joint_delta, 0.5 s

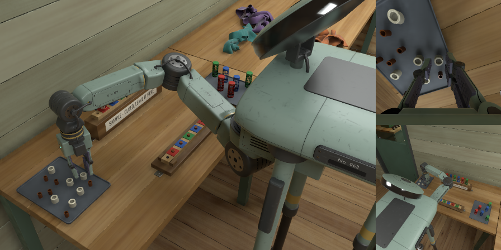R joints 24 105 -85 99 -75 92 98, 677 229 43, 0 0 -100, -38 -92 0, 29. Torso joints 553. Base. Camera -26 730 882, 41 -65 -63, -84 -54 1

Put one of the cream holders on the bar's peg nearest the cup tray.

R501492490507490490503484 B500500500
